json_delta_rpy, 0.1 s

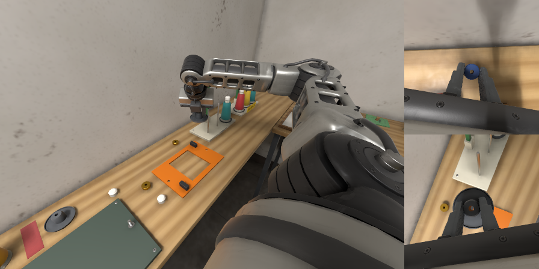R 430 -479 956, 26 -42 -87, -85 -53 0, 26. L 586 431 827, 45 -13 -88, -29 -96 0, 25. Base. Head -52 36. Camera 94 -69 1241, 50 -64 -59, -79 -62 0

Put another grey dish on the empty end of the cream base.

{"right": {"position": {"x": 4.2, "y": -15.6, "z": 1.7}, "rotation": {"roll": -0.1, "pitch": -0.1, "yaw": -1.1}, "grip": 0.15}, "left": {"grip": 0.00}}
